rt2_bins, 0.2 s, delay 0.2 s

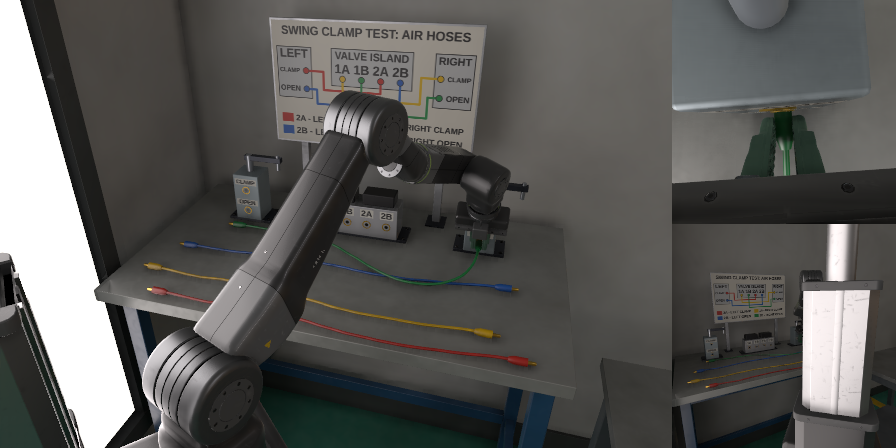R 778 223 896, 31 28 -91, 67 -74 0, 14. Base. Camera -45 -547 1562, 43 76 -49, 86 -50 -2

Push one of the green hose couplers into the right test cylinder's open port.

0 128 128 128 128 128 128 184 128 128 128
